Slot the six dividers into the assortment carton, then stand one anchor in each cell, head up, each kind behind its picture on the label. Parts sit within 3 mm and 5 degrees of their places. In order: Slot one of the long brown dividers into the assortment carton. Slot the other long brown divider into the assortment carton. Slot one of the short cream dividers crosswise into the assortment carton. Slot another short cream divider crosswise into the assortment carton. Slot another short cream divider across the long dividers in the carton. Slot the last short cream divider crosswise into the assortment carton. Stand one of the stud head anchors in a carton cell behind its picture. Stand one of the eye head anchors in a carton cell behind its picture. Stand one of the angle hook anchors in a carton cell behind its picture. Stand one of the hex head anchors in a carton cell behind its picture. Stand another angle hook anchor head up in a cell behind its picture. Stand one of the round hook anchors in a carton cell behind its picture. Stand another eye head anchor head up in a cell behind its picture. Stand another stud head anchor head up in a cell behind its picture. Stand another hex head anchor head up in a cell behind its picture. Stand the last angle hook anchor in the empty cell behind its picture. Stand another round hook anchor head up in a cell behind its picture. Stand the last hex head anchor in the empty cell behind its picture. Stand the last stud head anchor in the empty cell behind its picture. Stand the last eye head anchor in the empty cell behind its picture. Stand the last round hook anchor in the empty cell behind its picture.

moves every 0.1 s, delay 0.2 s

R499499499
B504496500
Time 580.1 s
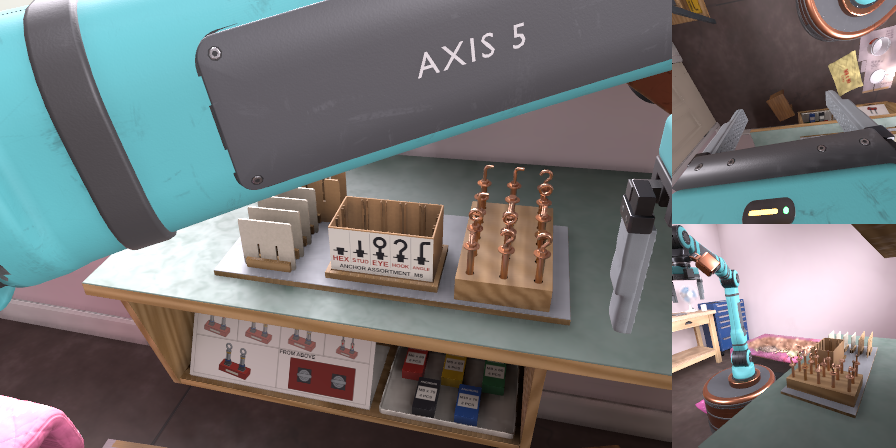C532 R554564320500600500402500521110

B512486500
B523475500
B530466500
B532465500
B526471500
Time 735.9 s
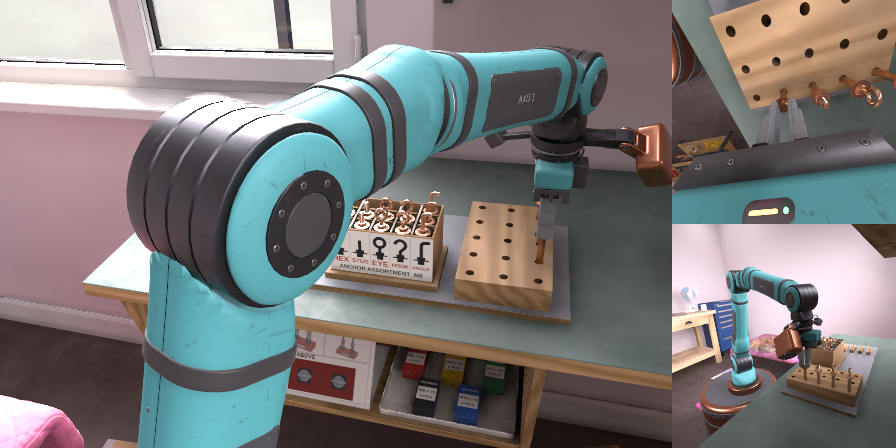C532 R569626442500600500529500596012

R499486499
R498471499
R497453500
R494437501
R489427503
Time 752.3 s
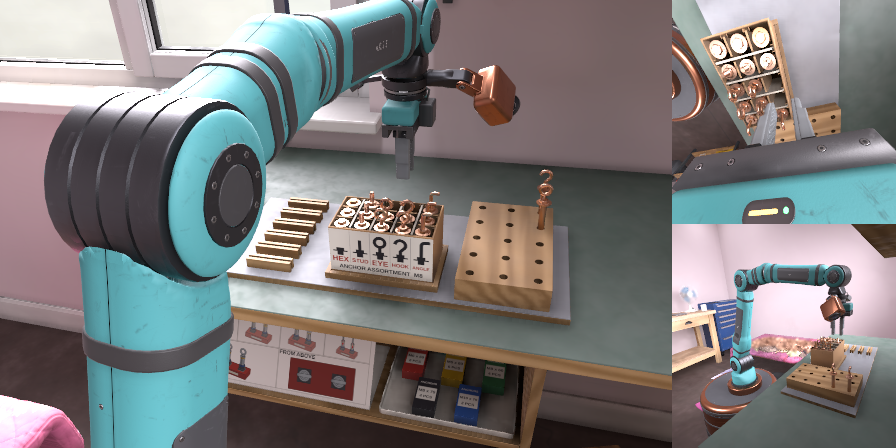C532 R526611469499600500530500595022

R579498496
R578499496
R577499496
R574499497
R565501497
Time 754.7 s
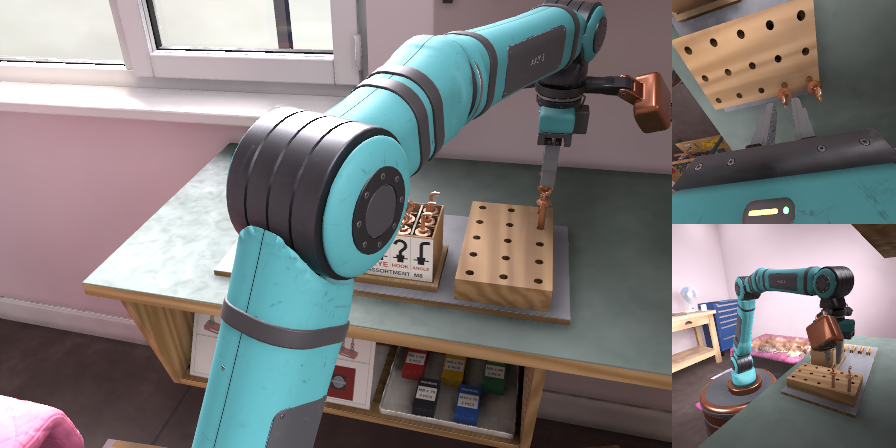C532 R576618466500600500530500595022

R499508499
R499503499
hold
R499499499500499500478
hold
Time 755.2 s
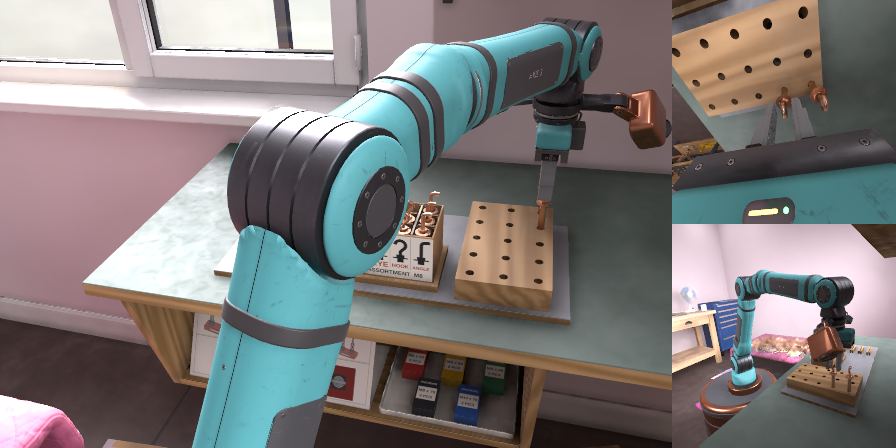C532 R576623466500600500530500595022

hold
hold
R499497499
R499491499
R499481499
R498463499
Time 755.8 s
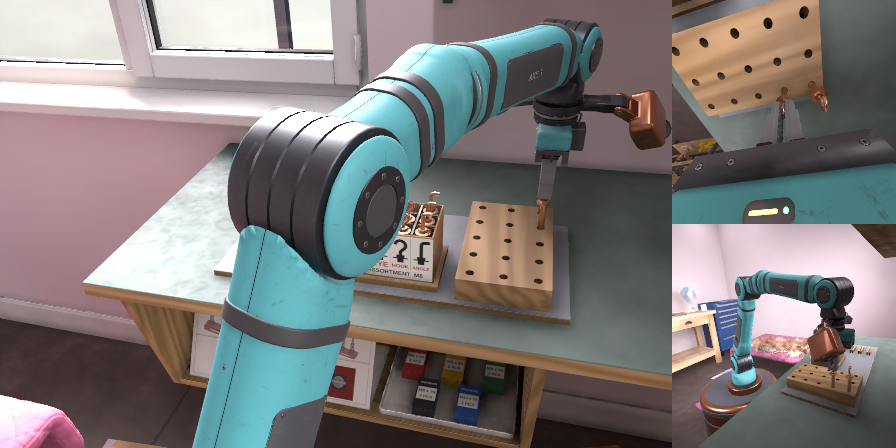C532 R576623466500600500529500596006

R496446500
R491432500
R485425499
R472427499
R459435498
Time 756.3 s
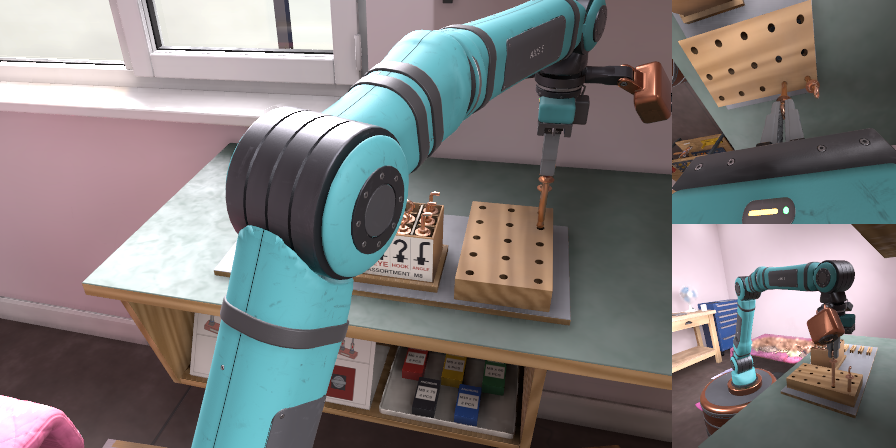C532 R575607466500600500529500596006

R444451498
R432468498
R424483498
R420492498
R419496498
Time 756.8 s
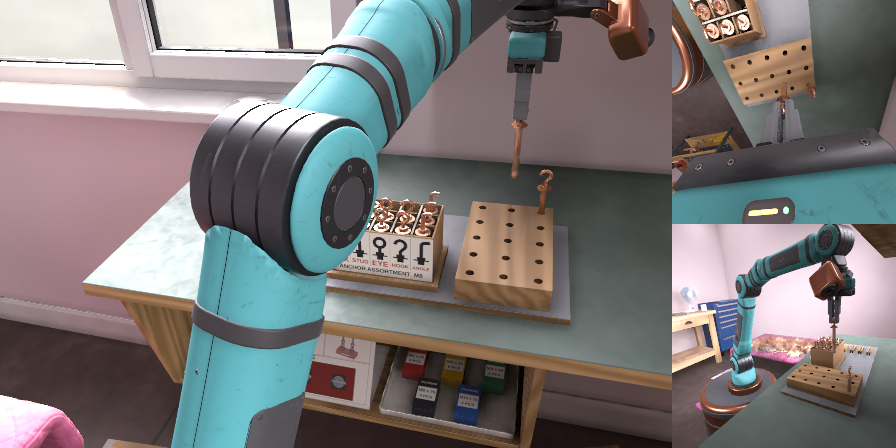C532 R557587466500600500529500596006

R419499498
R421502499501500500500
R425508498
R440518498
R457527499
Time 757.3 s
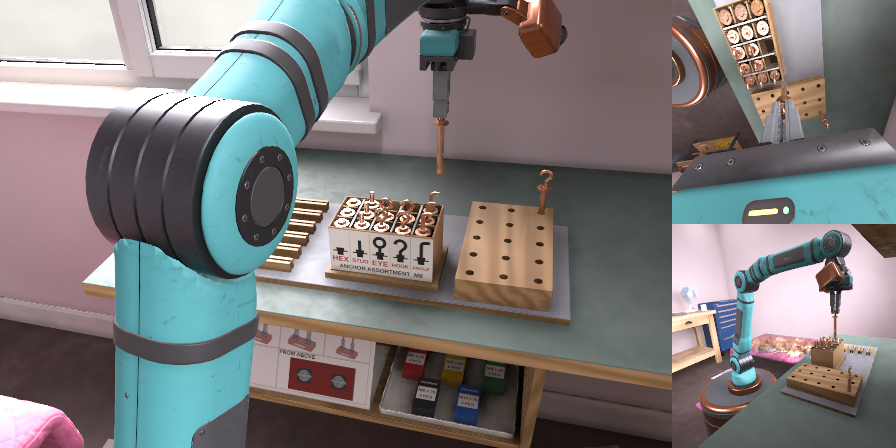C532 R527587467500600500529500596006

R476528499
R489524499
R495514499
R498507499
hold
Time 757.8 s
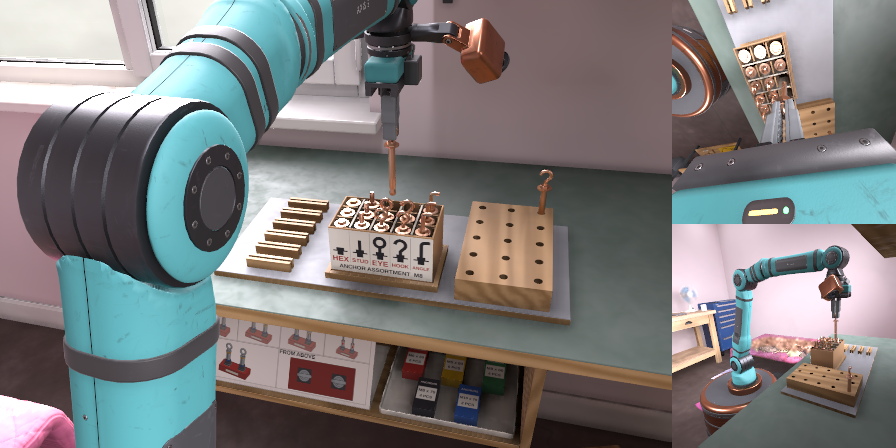C532 R514596468500600500529500596006

hold
hold
hold
hold
hold
R500498499
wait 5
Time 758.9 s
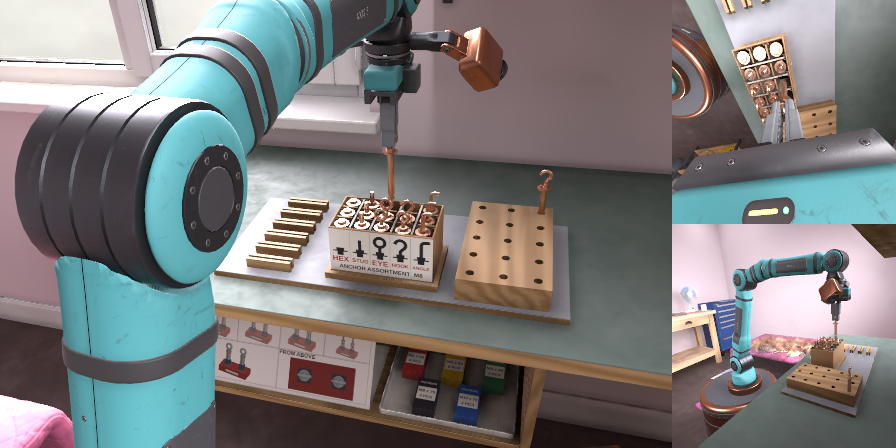C532 R514597468500600500529500596006

R499508499500501500500
R499519498
R500537498
R500551499
R500555499
R499552499
R499540499
